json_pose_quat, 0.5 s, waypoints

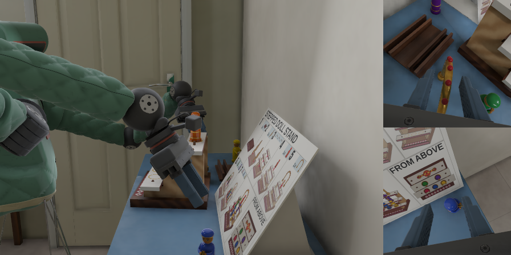R 410 -801 166, 44 -34 -83, -61 -80 0, 44. L 684 -195 130, 6 -71 -70, -100 -9 1, 38. Camera 118 -1446 468, 38 90 -22, 92 -39 -1
{"right": {"position": [0.410, -0.801, 0.166], "rotation": [0.093, 0.906, -0.306, 0.276], "gripper": 0.044}, "left": {"position": [0.684, -0.195, 0.130], "rotation": [0.263, 0.682, -0.621, 0.283], "gripper": 0.038}}

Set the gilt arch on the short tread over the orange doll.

{"left": {"position": [0.684, -0.194, 0.130], "gripper": 0.000}}
